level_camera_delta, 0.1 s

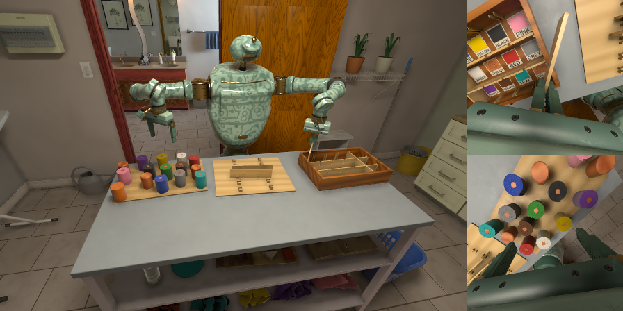R -309 460 880, 0 100 1, -90 -1 43, 110. L 401 514 939, 1 100 3, -91 0 42, 4. Base. Camera 1492, 1 53 85, 100 -2 0

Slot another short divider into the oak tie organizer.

R500500500 L552499498500480499496 B500500500
